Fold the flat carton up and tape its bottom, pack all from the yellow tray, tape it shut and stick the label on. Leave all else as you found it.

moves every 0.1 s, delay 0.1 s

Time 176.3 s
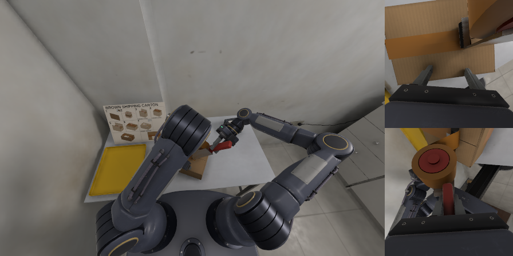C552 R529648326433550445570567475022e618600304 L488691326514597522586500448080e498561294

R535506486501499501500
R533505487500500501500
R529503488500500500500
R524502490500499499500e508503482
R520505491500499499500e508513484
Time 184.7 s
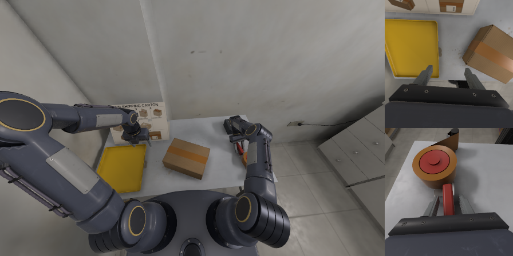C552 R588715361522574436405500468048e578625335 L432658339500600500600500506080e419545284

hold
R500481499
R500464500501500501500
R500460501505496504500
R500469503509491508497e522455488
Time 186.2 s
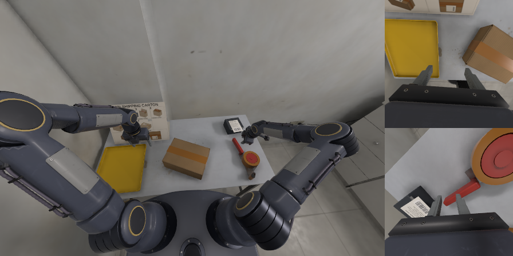C552 R591698376492595530473527408035e613588306 L432658339500600500600500506080e418545284

R499497510522486500500
R498500505512493499500
R497502503508496499500e471480526
R499499503507496499500e463477531
R502495504508497498500
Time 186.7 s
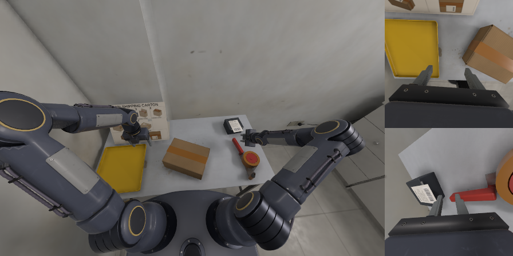C552 R590697380484582555492554416031e612584305 L432658339500600500600500506080e418545284

R500496504511495498500
R499498507516493496500
R497499513521492494500
R495500519526493491500
R497500515521495492500
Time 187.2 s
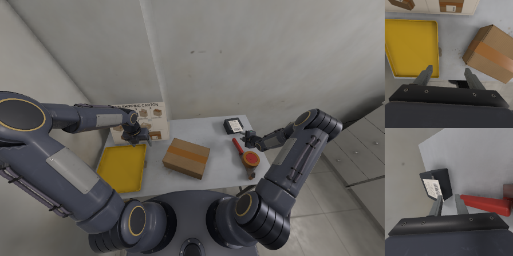C552 R590696385481565574505576435031e601583315 L432658339500600500600500506080e419545284

R499500507511498495500
hold
hold
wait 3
R499500499
hold
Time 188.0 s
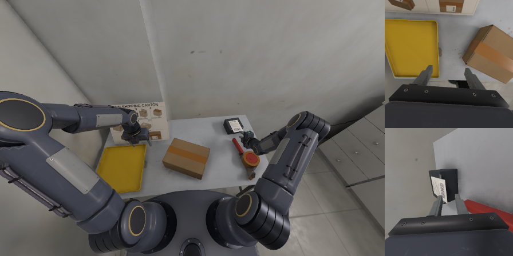C552 R589697388483554582511584447031e600589319 L432658339500600500600500506080e418545284

hold
R499499501500500500496
R498500509
R497502518
R497502521
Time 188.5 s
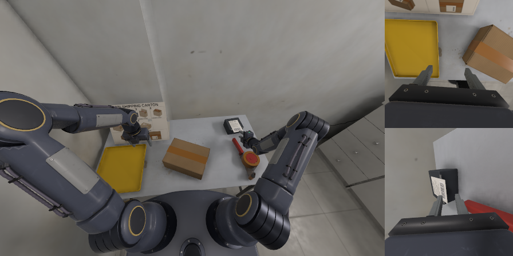C552 R589697390483554582511584447031e600590320 L432658339500600500600500506080e418545284

R497500518500500500497
R497499510
hold
R500498499
R500498499501500500496
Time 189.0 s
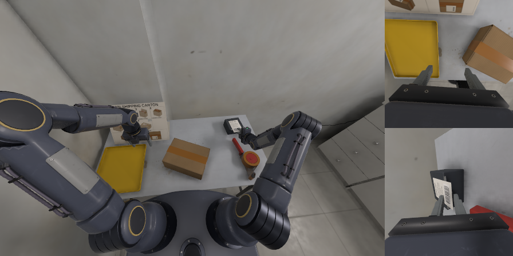C552 R587698397482555582511584446024e598592322 L432658339500600500600500506080e419545284

hold
R500499499500500500496
hold
R500499499500500500496
hold
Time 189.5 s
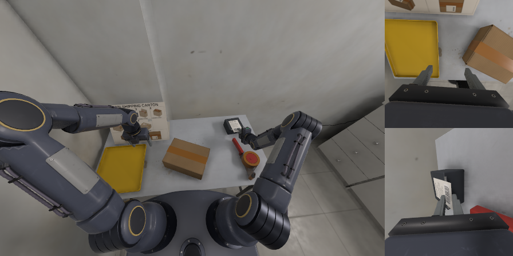C552 R587698397482554582511584447016e598592322 L432658339500600500600500506080e418545284

R500499499500500500497
hold
R500499499500500500497
hold
hold
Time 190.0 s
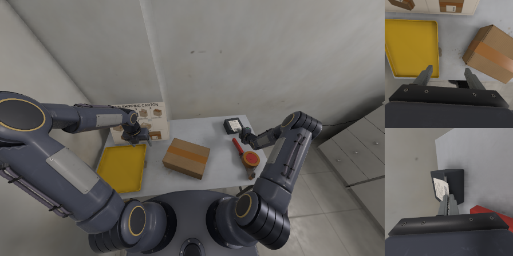C552 R587697397482554582511584447003e598592322 L432658339500600500600500506080e419545284

hold
R500491499
R500480499
R500474497
R500472497
